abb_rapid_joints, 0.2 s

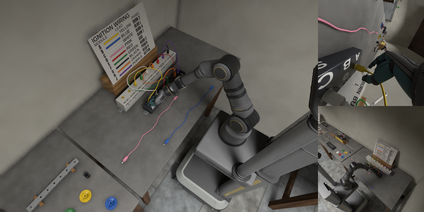R joints 13 35 7 114 -85 -52 -32, 539 99 936, 80 23 -56, -26 97 2, 15, tips 13 20 105, 13 59 105, 6 36 60. Torso joints 579. Base. Camera 136 560 1873, 31 -43 -85, -81 -59 1
MoveAbsJ [13.2,34.7,6.8,114.1,-85.2,-52.2,-32.3], vmax, fine, tool0;
g_MoveTo 15.2;
Set_thumb [12.6,19.7,104.6];
Set_index [12.8,58.9,105.0];
Set_middle [5.7,36.1,60.1];
Set_torso [579.0];
Set_base [0.0,0.0,0.0];

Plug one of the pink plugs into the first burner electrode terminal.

MoveAbsJ [13.2,34.5,6.8,114.2,-85.2,-52.2,-32.2], vmax, fine, tool0;
g_MoveTo 15.7;
Set_thumb [12.6,19.2,104.7];
Set_index [12.9,59.0,105.2];
Set_middle [4.7,36.0,62.2];
Set_base [0.0,-0.1,0.0];
